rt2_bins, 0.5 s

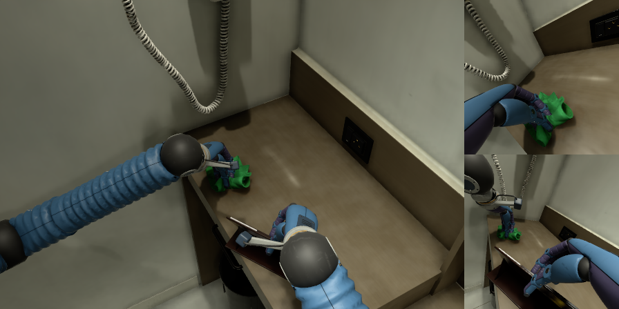R 556 -297 87, 18 38 -91, 98 -11 15, 19, tips 15 17 145, 22 50 142, 5 51 142, -10 50 138. L 733 -131 23, 10 -25 -96, -98 -20 -5, 1, tips 11 -36 144, 23 -50 142, 7 -55 143, -10 -44 137. Camera 52 -406 846, 66 25 -71, 31 -95 -5

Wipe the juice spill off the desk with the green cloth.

0 128 128 127 128 128 128 246 128 128 128 128 128 128 128 128 128 128 128 128 120 121 128 128 128 128 255 128 128 128 128 128 128 128 128 128 128 128 128
